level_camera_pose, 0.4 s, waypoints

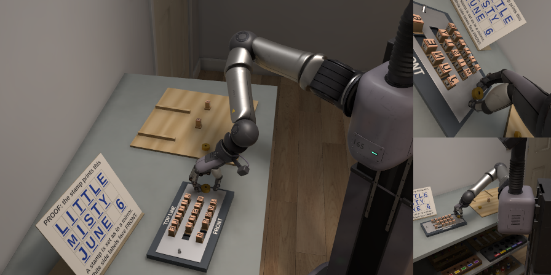R 1 897 957, 1 100 0, -100 1 5, 30, tips 13 18 105, 20 61 105, 5 61 105, -8 35 50. Base. Camera 935, 0 61 80, 100 0 0
R500724489501600500400501505030t500500500i500500500m500500500r500500500 B500500500

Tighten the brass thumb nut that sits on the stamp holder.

R500724490501600500435501424032r500499504
